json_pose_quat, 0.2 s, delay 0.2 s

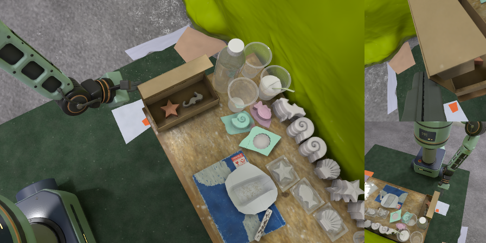R 532 261 116, 81 2 -59, -14 -97 -21, 0. Camera 463 -105 903, 14 25 -96, 88 -48 0
{"arm": {"position": [0.532, 0.261, 0.116], "rotation": [0.065, -0.884, 0.110, -0.449], "gripper": 0.000}}

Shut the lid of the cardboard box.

{"arm": {"position": [0.540, 0.208, 0.114], "rotation": [0.064, -0.889, 0.111, -0.440], "gripper": 0.001}}
